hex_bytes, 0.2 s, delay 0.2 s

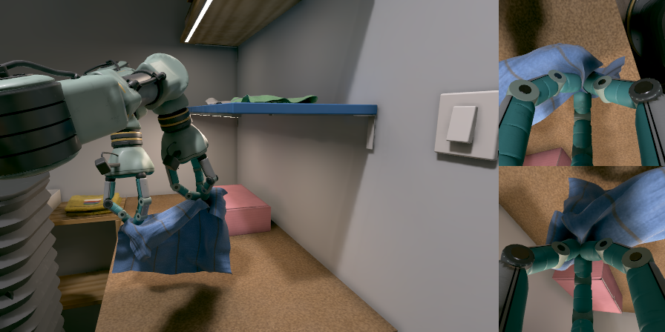R -102 170 631, 23 94 25, -83 5 56, 0, tips 0 -10 143, 5 4 143, -5 4 143. L -233 220 610, 10 98 -15, -93 4 -38, 2, tips 0 10 143, 8 -4 143, -8 -4 143. Base. Camera 385, 0 17 99, 100 -1 0

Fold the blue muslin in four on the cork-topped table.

7D280179480C7E37DEEB580080080080080080080080080081F80E7B87F08077D0F16800800800800800800800800800800800800
